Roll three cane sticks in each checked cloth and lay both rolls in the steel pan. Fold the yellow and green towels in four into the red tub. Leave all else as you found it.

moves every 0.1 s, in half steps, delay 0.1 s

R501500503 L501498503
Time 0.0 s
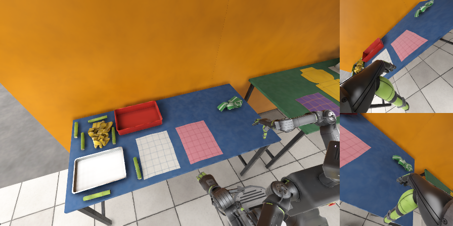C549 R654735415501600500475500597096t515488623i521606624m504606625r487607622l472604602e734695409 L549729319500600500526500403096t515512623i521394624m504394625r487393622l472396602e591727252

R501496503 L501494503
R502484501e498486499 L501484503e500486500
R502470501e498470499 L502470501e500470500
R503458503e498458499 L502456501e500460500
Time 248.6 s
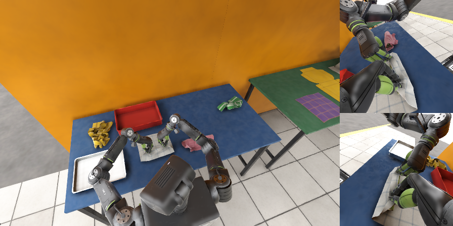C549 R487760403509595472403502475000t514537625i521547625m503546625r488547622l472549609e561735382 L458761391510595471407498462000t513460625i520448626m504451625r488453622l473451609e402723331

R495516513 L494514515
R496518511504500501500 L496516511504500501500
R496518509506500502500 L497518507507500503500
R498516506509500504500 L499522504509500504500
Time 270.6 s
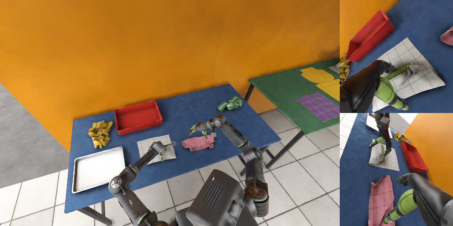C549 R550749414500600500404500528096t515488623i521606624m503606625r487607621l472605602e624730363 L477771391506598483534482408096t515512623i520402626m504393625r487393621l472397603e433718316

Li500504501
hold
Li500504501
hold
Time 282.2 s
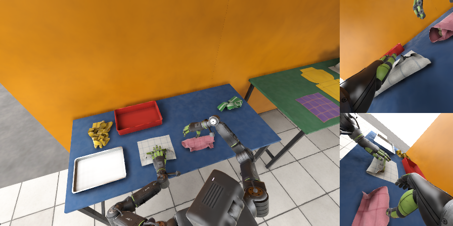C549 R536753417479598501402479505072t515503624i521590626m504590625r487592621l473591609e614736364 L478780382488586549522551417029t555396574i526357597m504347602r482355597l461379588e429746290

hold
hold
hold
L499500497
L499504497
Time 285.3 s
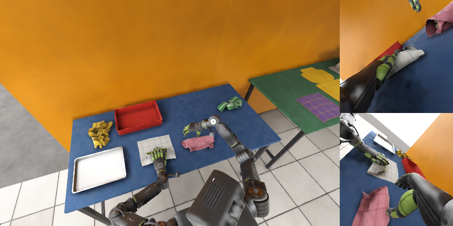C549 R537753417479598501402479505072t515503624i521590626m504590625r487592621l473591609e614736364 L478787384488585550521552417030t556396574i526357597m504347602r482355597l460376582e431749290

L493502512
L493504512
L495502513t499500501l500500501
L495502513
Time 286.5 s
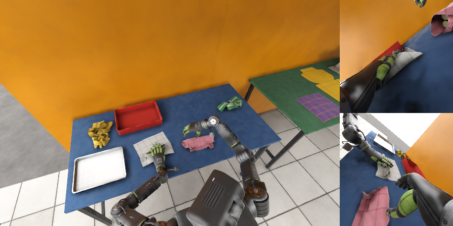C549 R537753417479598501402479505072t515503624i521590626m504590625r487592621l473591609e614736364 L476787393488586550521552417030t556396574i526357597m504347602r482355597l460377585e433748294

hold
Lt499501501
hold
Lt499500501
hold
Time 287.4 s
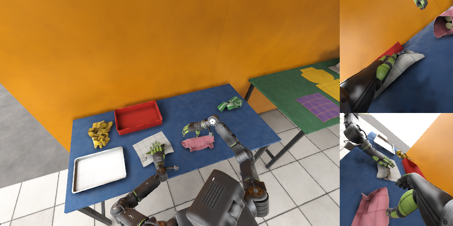C549 R535753417479598500402479505072t515503624i521590626m504590625r487592621l473591609e613736364 L475783393488586549521551417030t555396575i526357597m504347602r482355597l460377585e433747295

R465494491501494503500 L490430492493508502500t501500499e470454505
R462494492501494503500 L485442490491518501500
R462496492499494502500 L475452488491528501500
R462496492499494502500 L466456487491532501500
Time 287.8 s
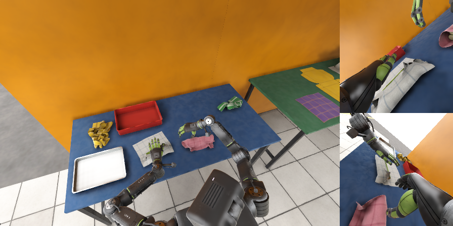C549 R527752416477597500403477500072t515503624i521590626m504590625r487592621l473591609e608735366 L473770392491589545513546412030t556396574i526357597m504347602r482355597l460377585e427738295

R464496493501494503500 L461462485491534501500
R465496491500494504500 L457466483492534499500
R467498491500494504500 L457470483492534499500
R466498493501494503500 L459474484492534499500
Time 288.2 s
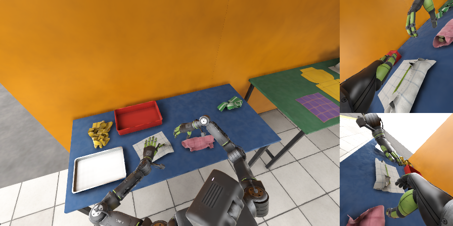C549 R518752414475597499403475495072t515503624i521590626m504590625r487592621l473591609e602735367 L464762389502591540490540409030t556396574i526357597m504347602r482355597l460377585e417724287

R466498493501494503500 L465482486494532500500
R469498492499494502500 L472486489494530500500
R472498494499494502500 L476490491495528502500
R474500494501494503500 L477490493497526503500
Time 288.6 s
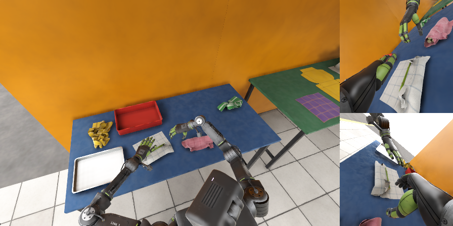C549 R510752413473596497404473490072t515503624i521590626m504590625r487592621l473591609e594734368 L457758386512593534466536413030t556396574i526357597m504347602r482355597l460377585e412709281

R475500492501494503500 L480494492497526501500e499494497
R471502493499494504500 L481492493497530501500e502518501
R468502494499494504500 L482494491495534502500e504526506
R466502493501492503500 L482494491495536502500e506522513
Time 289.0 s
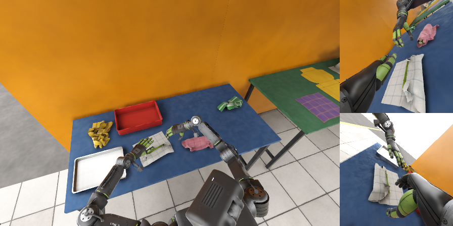C549 R503753412471596495405471486072t515503624i521590626m504590625r487592621l473591609e588733368 L452757384517594528447533422030t556396574i526357597m504347602r482355597l460377585e412710281

R469502492501492503500 L484494492497536503500e507516520
R473504492499494502500 L488492493497532501500e508508524
R477504493499496502500 L490494494497526501500
R483502495501496503500 L493496495499520502500
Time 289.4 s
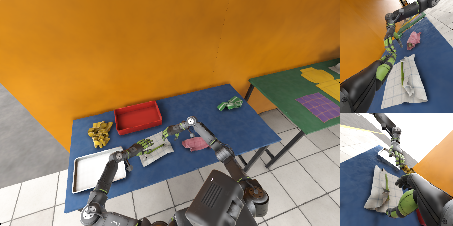C549 R497754411471595494406470482072t515503624i521590626m504590625r487592621l473591609e583732368 L449756383522595522431531434030t556396574i526357597m504347602r482355597l460377585e413712284

R487500495 L496498494499514502500
R494498498 L499496497499508502500
hold
hold
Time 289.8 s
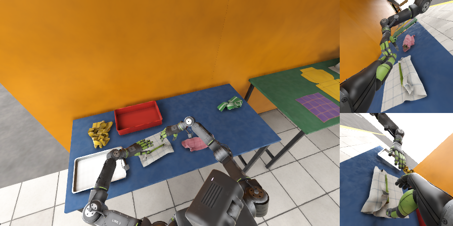C549 R494754411470595494407469480072t515503624i521590626m504590625r487592621l473591609e580732368 L448756382524595519425530441030t556396574i526357597m504347602r482355597l460377585e414713287

hold
L503498499500500500500
hold
R505498498
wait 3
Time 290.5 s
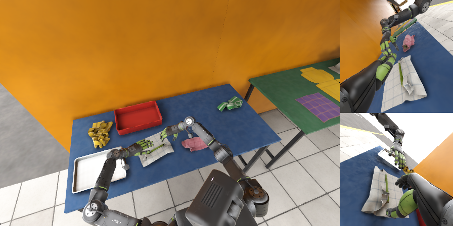C549 R495754411470595494407469480072t515503624i521590626m504590625r487592621l473591609e580732368 L448756382524595519425530441030t556396574i526357597m504347602r482355597l460377585e414713287

Lt502501501i500501502m500500501
Lt517516510i499508509m500505506r500501502
Lt522544528i497520518m500520516r502510510l502502503
Lt504573543i496529522m500530519r503519516l504505506
Lt462591542i496528518m500540516r504531520l508511512
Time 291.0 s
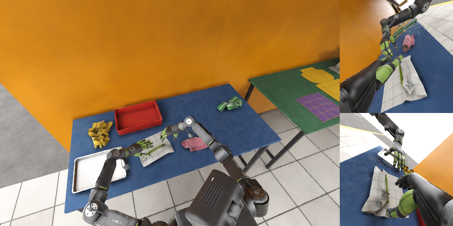C549 R495754411470595494407469480072t515503624i521590626m504590625r487592621l473591609e580732368 L448756382524595519425530441049t577433599i524374613m504364616r484364607l462379588e414713287

Lt441578525m500529509r503522513l509513512
Lt454544508i499510505r502515507
Lt477523497r501510503
Lt490509497r501507502l502505504
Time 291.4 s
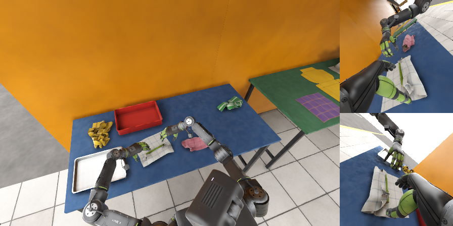C549 R495754411470595494407469480072t515503624i521590626m504590625r487592621l473591609e580732368 L448756382524595519425530441096t521507625i521393624m505393625r487389620l470392600e414713287

hold
R505498498499498502500t500505500i500496500m500495500r500495500l500496501 L503498497t495487501i500510502m499510500r500511501l502509505
R508502497499498504500 L503500497501500496500t498483501i500512501m499513500r500513500l501510505
R512506496498500506500i500496500m500495500r500495500l500497500 L501502496504500495500t499484501i500514501m500512500r500512500l501508504
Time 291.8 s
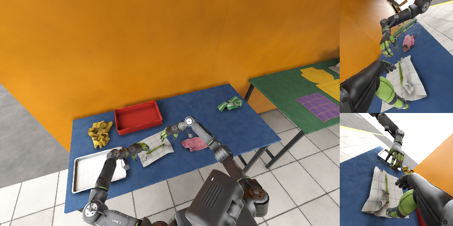C549 R495755410469595493408468480066t515506624i521588626m504587625r487588621l473586610e580732368 L448756382525595520426531441085t515501624i521402626m504401625r487401622l472401605e414713287

R517510496498500510500i500499500m500499500r500497500 L501504496505502491500t500488500i500510500m500512500r500512500
R519512495498498512500t500510500i500495500m500498500 L502506494508502490500t500494500i500511500m500512500r500513500l500512503
R519514495498498512500t500502500i500499500m500499500 L502508494508502490500t500494500i500510500m500511500r500511500l500512503
R516514493498498512500t500509500i500495500m500497500 L501508496508502490500t500493500i500502500m500500499r500504500l500507502
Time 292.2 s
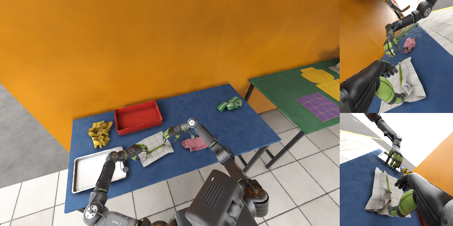C549 R498757410462592491410461479058t515512625i521584626m504585625r487585621l474583611e583736366 L448758381530592524427538443062t515491624i521414626m504414625r487414621l472410608e414715285

R513512494498498512500t500496500i500501500m500500501 L503510497507502488500t500498500i500501500m500502500r500502500l500503500
R512514496496498511500m500501500 L503510497507502488500t500493500i500504500m500502500
R510516495496498511500m500501500 L501510496508500490500t500501500i500501500m500502501
R508516497498498512500 L501510498508500490500t500495500i500502500m500501500
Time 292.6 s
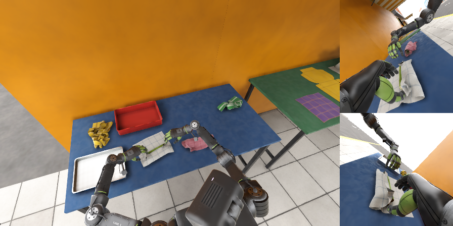C549 R500761409455588489414453479059t515511625i521584626m504585625r487585621l474583611e586741364 L448760381538588528430548447052t515485624i521418626m504417625r488418621l472416609e415720284

R506516496498498512500 L501512498508502490500t500503500m500501500
R503518497496498509500 L504516500507502492500
R501522498499498504500 L504520500505500493500t500504500
R495522496 L508522501e510526506
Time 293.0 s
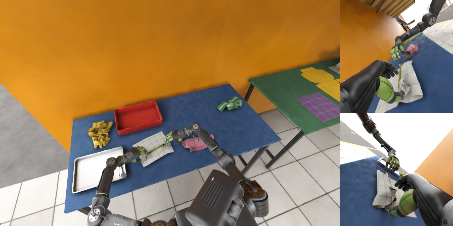C549 R500765408448585486418447479060t515509625i521585626m504585625r487585621l474583611e585744362 L448763381544583533433555450053t515486624i521419626m504418625r488418621l472416609e416724283

R490520494 L511522504e513530511
R485514494 L514520508
R483504493 L518510509
R483498493 L518500509
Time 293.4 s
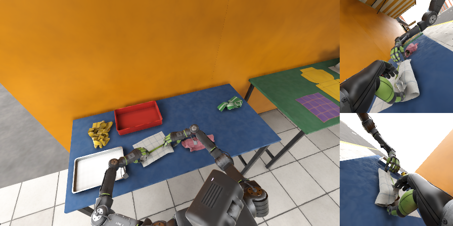C549 R497769407449585486418447479060t515509625i521585626m504585625r487585621l474583611e582744361 L451769383545583533434556450054t515488624i521419626m504418625r488418621l472416609e418730285

R488498493 L514498508
R493498495 L510496506
hold
hold
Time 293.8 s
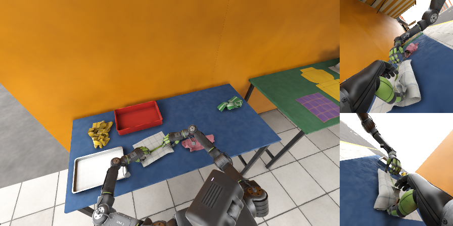C549 R494769406449585486418447479060t515509625i521585626m504585625r487585621l474583611e581744361 L453769385545583533434556450054t515488624i521419626m504418625r488418621l472416609e419730286

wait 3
L503498497
L505498498
hold
hold
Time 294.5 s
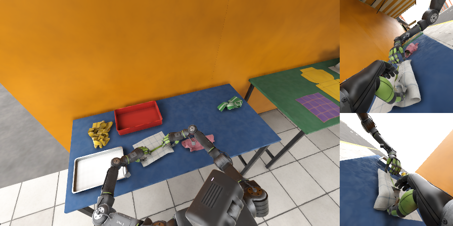C549 R494769406449585486418447479060t515509625i521585626m504585625r487585621l474583611e581744361 L453769384545583533434556450054t515488624i521419626m504418625r488418621l472416609e419730286

hold
Rt500505500i500495500m500495500r500495500l499503498 Lt500495500i500505500m500505500r500505500l500507500
Rl499503498
Rt500505500m500495500r500495500l499503498 Lt500495500i500505500m500505500r500505500l500506500
Rt500504500i500495500m500495500r500495500l499503498 Lt500496500i500506500m500505500r500505500l500506500
Rt500504500i500495500m500495500r500495500l499503498 Lt500496500i500506500m500505500r500505500l500506500
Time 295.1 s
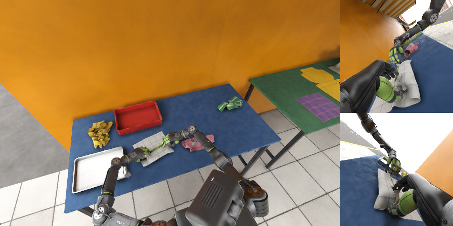C549 R494769407449585486418447479051t515514625i521580626m504580625r488580621l474583611e581744361 L453769384545583533434556450045t515483624i521424626m504423625r488423621l472423609e419730286

Rt500504500i500495500m500495500r500495500l499505498 Lt500496500i500506500m500505500r500505500l501506500
Rt500504500i500495500m500495500r500495500l499508498 Lt500496500i500506500m500505500r500505500l501506500
Rt500504500i500494500m500495500r500495500 Lt500496500i500506500m500505500r500505500l500505500
Rt500504500i500494500m500495500r500495500 Lt500496500i500506500m500505500r500505500l500505500
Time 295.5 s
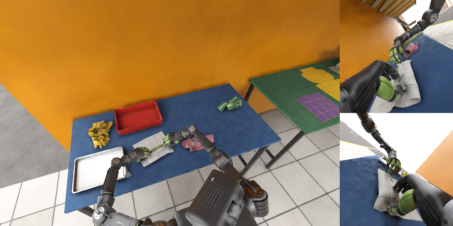C549 R494769407449585486418447479040t515518625i521574626m504573625r488574621l473586610e581744361 L453769384545583533434556450033t515479624i521432626m504430625r488429621l473431609e419730286

Rt500504500i500494500m500495500r500495500 Lt500495500i500507500m500505500r500505500l500505500
Rt500505500i500494500m500495500r500495500 Lt500495500i500507500m500505500r500505500l500505500
Ri500494500m500495500r500495500 Lt500495500i500507500m500505500r500505500l500504500
Rt500505500i500494500m500495500r500495500 Lt500495500i500507500m500505500r500505500l500504500
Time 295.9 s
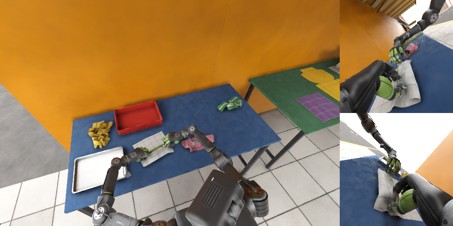C549 R494769407449585486418447479028t515523625i521566626m504567625r488568621l472591609e581744361 L453769384545583533434556450021t515473625i521440626m504436625r488435622l472437609e419730286

Rt500505500i500494500m500495500r500495500 Lt500495500i500507500m500505500r500505500l500504500
Rt500505500i500494500m500495500r500495500 Lt500495500i500507500m500505500r500505500l500504500
Rt500505500i500494500m500495500r500495500 Lt500495500i500507499m500505500r500505500l500505500
Rt500505500i500494500m500495500r500495500 Lt500495500i500507498m500505500r500505500l500505500
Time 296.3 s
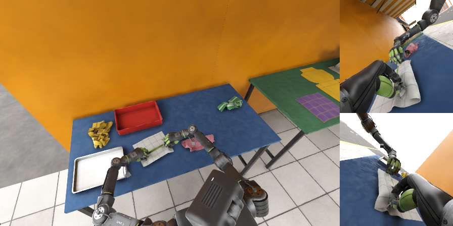C549 R494769406449585486418447479016t516529625i521559626m504561625r488562622l472591609e581744361 L453769384545583533434556450008t515468625i521447626m504442626r488441622l472441609e419730286

Rt499504500i500493500m500495500r500495500 Lt500494500m500506500r500505500l500505500
Rt499505500i500493500m500495500r500495500 Lt500494500m500506500r500505500l500505500
Rt500505500i500493499m500495500r500495500 Lt500493499m500506499r500505500l501505500
Rt500505500i500494498m500495500r500495500 Lt500492499m500506499r500505500l501504500
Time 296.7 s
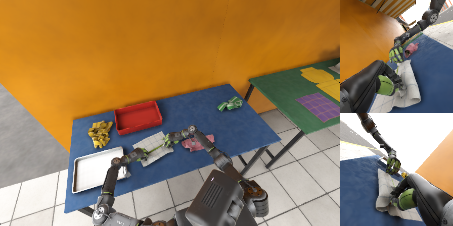C549 R494769406449585486418447479004t515534625i521552626m504555626r488556622l472590609e581744361 L453769384545583533434556450000t515464625i522450625m504448626r488447622l472448609e419730286

Rt500505500m500495500r500495500 Lt500491499r500505500
Rt500505500m500494500r500495500 Lt501488496i499506498m500502499
Rt500506499r500495500 Lt502477491i498512495m501505497
Rt500508499m500496499r500496500 Lt504468485i497519492m501508495
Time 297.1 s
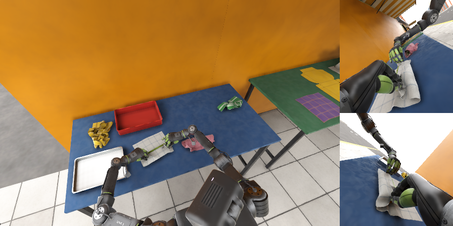C549 R494769406449585486418447479000t515538625i521549625m504550626r488550622l472591609e581744361 L453769384545583533434556450000t515461625i522449626m504451626r487453622l473451609e419730286

Rt500508499m500497499
hold
Rt500508499i499500500m500498499
Rt501513495i499495498m500494497
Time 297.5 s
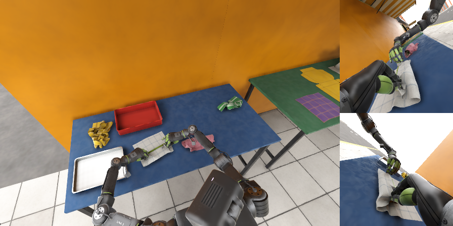C549 R494769407449585486418447479000t515540626i521550626m504550627r488547622l472591609e581744361 L453769384545583533434556450000t514460625i521449626m504451625r488453622l473451609e419730286

Rt502524490i498487494m501491495l500499500
Rt504534485i498481492m501489494
Rl500498500
Rt504531486l500498501
